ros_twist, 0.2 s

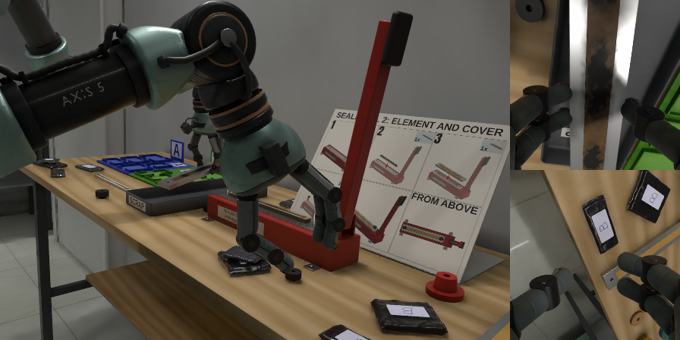R 427 -275 148, 47 -5 -88, 88 2 47, 36, tips 0 -27 146, 12 26 147, -12 26 147. L 528 433 100, 11 11 -99, -48 88 4, 38, tips 0 29 145, 12 -26 146, -12 -26 146. Base. Camera 193 -683 324, 38 90 -19, 92 -38 4

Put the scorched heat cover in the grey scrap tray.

right_twist: {linear: {x: 0.000, y: 0.000, z: 0.000}, angular: {x: 0.00, y: 0.00, z: 0.00}}
right_gripper: {position: 0.036}
right_thumb: {thumb_x: 0.000, thumb_y: 0.000, thumb_z: 0.000}
right_index: {index_x: 0.000, index_y: 0.000, index_z: 0.000}
right_middle: {middle_x: 0.000, middle_y: 0.000, middle_z: 0.000}
left_twist: {linear: {x: -0.022, y: 0.099, z: -0.032}, angular: {x: 0.08, y: 0.33, z: -0.59}}
left_gripper: {position: 0.023}
left_thumb: {thumb_x: 0.000, thumb_y: 0.000, thumb_z: 0.000}
left_index: {index_x: 0.000, index_y: 0.000, index_z: 0.000}
left_middle: {middle_x: 0.000, middle_y: 0.000, middle_z: 0.000}
cmd_vel: {linear: {x: 0.000, y: 0.000}, angular: {z: 0.00}}
